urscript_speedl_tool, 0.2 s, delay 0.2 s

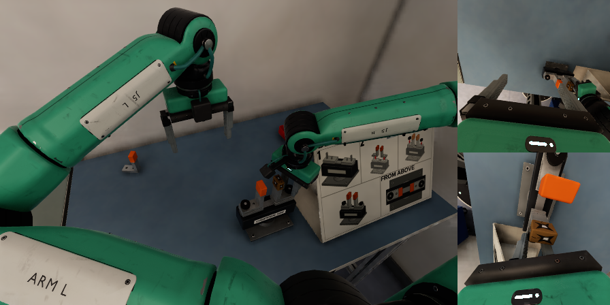R 160 526 398, 5 100 5, -70 0 72, 25. L -64 331 384, 1 100 0, 93 -1 36, 110. Base. Camera 648, -1 70 72, 100 2 0

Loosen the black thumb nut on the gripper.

speedl(in_tool([0.000, -0.002, -0.001, 0.00, -0.01, -0.06]), a=5) # right
rq_move(254) # right
speedl(in_tool([0.000, 0.000, 0.000, 0.00, 0.00, 0.00]), a=5) # left
rq_move(0) # left
set_base([0.000, 0.000, 0.00])
